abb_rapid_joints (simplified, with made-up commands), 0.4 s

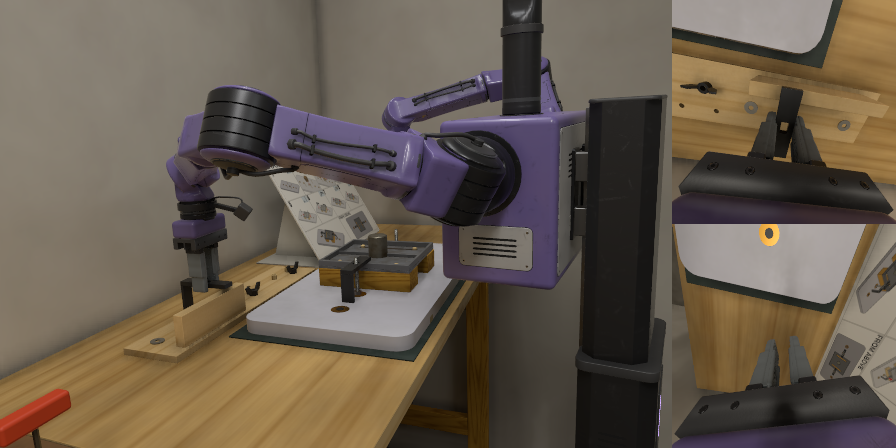R joints 163 55 14 107 -32 -90 107, 461 -380 145, 0 1 -100, 85 52 0, 18. L joints 118 47 56 92 -44 -92 73, 548 267 76, 0 0 -100, -15 99 0, 24. Torso joints 705. Base. Camera -186 945 363, 54 -82 -20, -84 -54 -6
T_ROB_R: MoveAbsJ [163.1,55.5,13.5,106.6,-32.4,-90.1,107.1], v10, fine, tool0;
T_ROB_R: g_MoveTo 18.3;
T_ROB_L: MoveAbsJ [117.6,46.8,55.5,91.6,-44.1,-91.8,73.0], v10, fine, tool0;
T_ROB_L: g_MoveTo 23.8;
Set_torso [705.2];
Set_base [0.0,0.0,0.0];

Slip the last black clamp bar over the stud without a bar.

T_ROB_R: MoveAbsJ [163.1,55.6,13.5,106.6,-32.5,-90.0,107.1], v10, fine, tool0;
T_ROB_L: MoveAbsJ [122.3,43.1,59.9,96.5,-37.8,-97.8,71.8], v200, fine, tool0;
T_ROB_L: g_MoveTo 0.0;
